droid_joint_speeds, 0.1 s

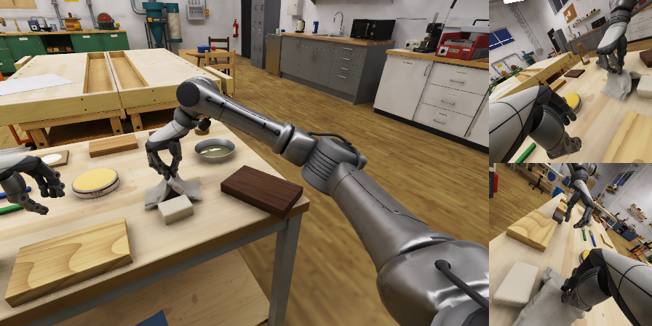R joints 70 43 -41 84 93 -78 -25, 726 -115 71, 0 1 -100, 25 97 1, 0, tips 17 40 135, 25 52 135, 6 53 134, -11 52 131. L joints 77 63 -64 90 -91 48 -160, 698 141 97, 5 -22 -97, -88 44 -15, 30, tips 15 -27 134, 25 -73 135, 7 -74 135, -11 -74 131. Torso joints 576. Camera 136 -41 447, 75 -39 -52, -46 -89 0

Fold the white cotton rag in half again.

[0.17, 0.03, 0.10, -0.27, 0.20, -0.24, -0.25, 1.00, 0.000, 0.000, 0.000, 0.000, 0.000, 0.000, 0.000, 0.000, 0.000, 0.000, 0.000, 0.000, 0.00, 0.00, 0.00, 0.00, 0.00, 0.00, 0.00, 0.71, 0.000, 0.000, 0.000, 0.000, 0.000, 0.000, 0.000, 0.000, 0.000, 0.000, 0.000, 0.000, 0.000]
